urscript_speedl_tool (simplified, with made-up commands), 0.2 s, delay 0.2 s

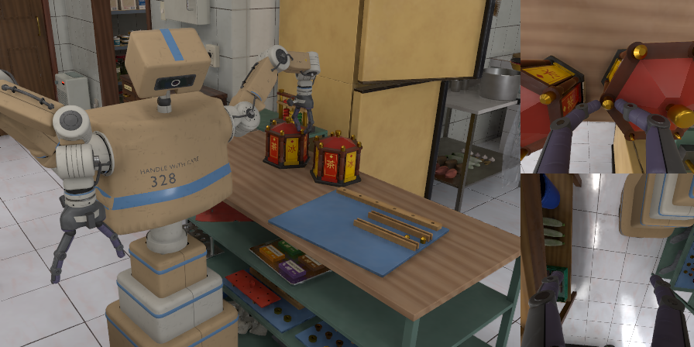R -358 601 939, 0 100 0, 73 0 68, 126, tips 0 -74 146, 0 74 147. L 180 629 1996, 0 100 0, -66 0 75, 20, tips 0 19 146, 0 -17 147. Base. Camera 790, 0 38 92, 100 -1 0

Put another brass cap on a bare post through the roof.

right: speedl(in_tool([0.000, 0.000, 0.000, 0.00, 0.00, 0.00]), a=5)
right: rq_move(0)
right: set_thumb([0.000, 0.000, 0.000])
right: set_index([0.000, 0.000, 0.000])
left: speedl(in_tool([0.001, 0.001, -0.038, 0.00, 0.00, 0.00]), a=5)
left: rq_move(209)
left: set_thumb([0.000, 0.000, 0.000])
left: set_index([0.000, -0.005, 0.000])
set_base([0.000, 0.000, 0.00])
